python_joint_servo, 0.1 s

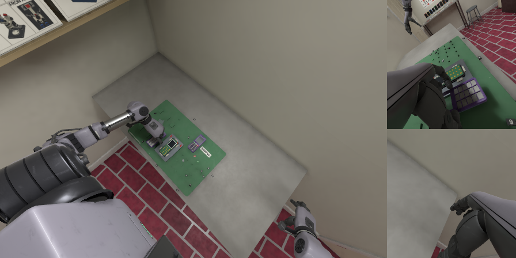R joints -9 36 105 -151 56 -170, 428 -319 131, 0 0 -100, 100 0 0, 96, tips 15 -12 123, 26 105 124, 5 106 125, -16 106 122, -40 102 103. L joints -19 43 96 80 -74 -89, 258 399 43, -5 0 -100, -11 99 0, 27, tips 15 -18 109, 24 -76 110, 5 -44 69, -11 -40 61, -27 -38 55. Torso joints 621. Base. Head 45 68. Camera 201 40 889, 27 27 -92, 70 -71 0
right.servo_j([-0.163, 0.625, 1.830, -2.634, 0.985, -2.960])
right.gripper.move(0.096)
right.move_thumb(0.015, -0.012, 0.123)
right.move_index(0.026, 0.105, 0.124)
right.move_middle(0.005, 0.106, 0.125)
right.move_ring(-0.016, 0.106, 0.122)
right.move_little(-0.040, 0.102, 0.103)
left.servo_j([-0.340, 0.750, 1.681, 1.397, -1.297, -1.549])
left.gripper.move(0.027)
left.move_thumb(0.015, -0.018, 0.109)
left.move_index(0.024, -0.076, 0.110)
left.move_middle(0.005, -0.044, 0.069)
left.move_ring(-0.011, -0.040, 0.061)
left.move_little(-0.027, -0.038, 0.055)
torso.move(0.621)
base.move(0.000, 0.000, 0.000)
head.move(0.777, 1.181)

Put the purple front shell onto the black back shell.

right.servo_j([-0.163, 0.627, 1.830, -2.634, 0.984, -2.959])
left.servo_j([-0.367, 0.737, 1.845, 1.344, -1.312, -1.399])
left.gripper.move(0.012)
left.move_thumb(0.016, -0.026, 0.107)
left.move_index(0.024, -0.068, 0.107)
left.move_middle(0.005, -0.044, 0.067)
left.move_ring(-0.011, -0.040, 0.059)
